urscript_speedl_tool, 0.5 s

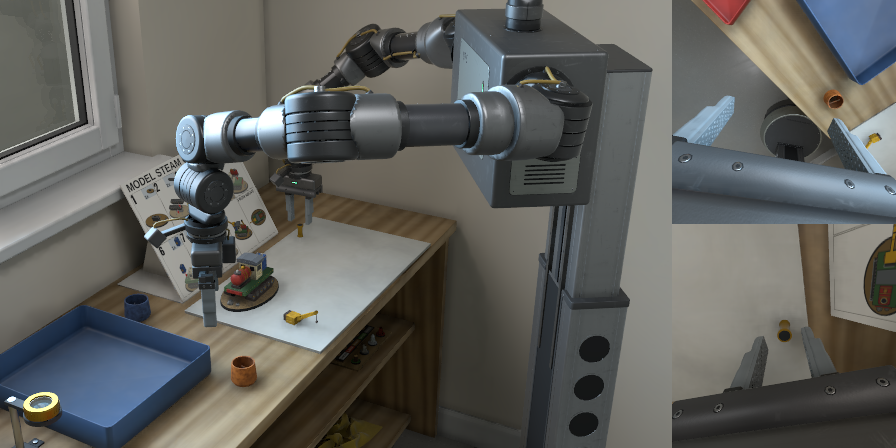R -92 971 2135, 1 100 0, -90 0 43, 41. L -209 758 1326, 0 100 0, -9 0 100, 110. Base. Camera 1034, 0 42 91, 100 0 0

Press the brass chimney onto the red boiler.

speedl(in_tool([0.001, 0.001, 0.058, 0.00, 0.00, 0.00]), a=5) # right
rq_move(161) # right
speedl(in_tool([0.000, 0.000, 0.000, 0.00, 0.00, 0.00]), a=5) # left
rq_move(0) # left
set_base([0.000, 0.000, 0.000])
